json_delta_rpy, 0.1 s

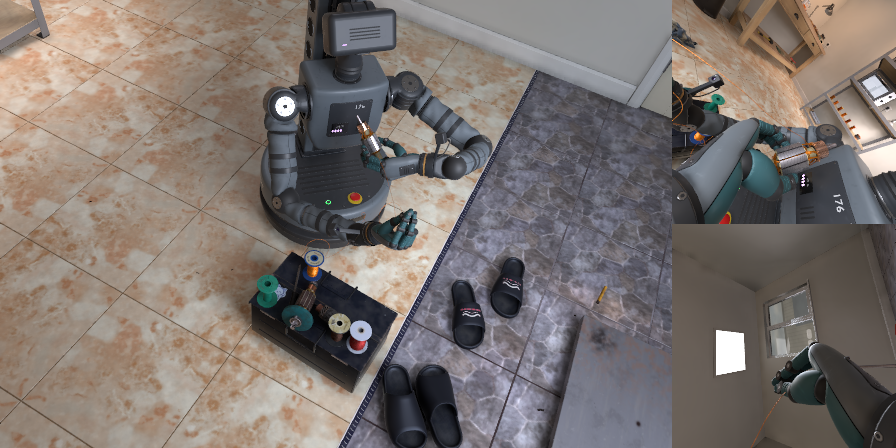R 524 12 579, -2 42 91, 100 0 2, 0, tips 16 44 125, 25 50 126, 7 47 126, -10 43 56, -22 42 51. L 264 15 556, -93 -33 -13, -35 91 23, 35, tips 15 -22 124, 23 -73 125, 6 -71 125, -10 -43 56, -22 -42 51. Camera 1254 -508 1595, -57 26 -78, 29 95 11

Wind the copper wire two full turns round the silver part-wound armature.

{"right": {"position": {"x": 4.9, "y": -5.5, "z": -2.3}, "rotation": {"roll": 1.3, "pitch": 1.2, "yaw": -2.0}}, "left": {"position": {"x": 8.6, "y": 4.4, "z": 10.9}, "rotation": {"roll": -2.1, "pitch": 0.8, "yaw": 3.0}, "grip": 0.21}}
